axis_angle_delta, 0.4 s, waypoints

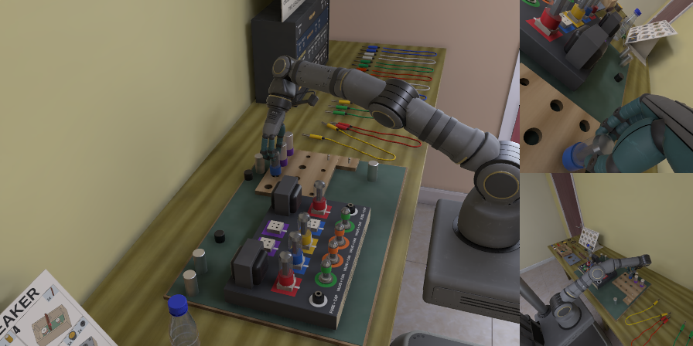R 586 -64 88, 0 0 -100, 18 98 0, 21, tips 13 22 105, 18 55 106, 3 54 106. Base. Camera 194 988 781, 32 -77 -55, -94 -35 -5

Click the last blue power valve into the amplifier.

position: -1.4 1.9 6.8; rotation: 0.00 0.00 -1.00 25.2; gripper: 0.6; thumb: 0.1 1.1 -0.3; index: -0.1 -0.8 -0.2; middle: 0.1 -0.4 -0.1
base: 0.0 0.0 0.0
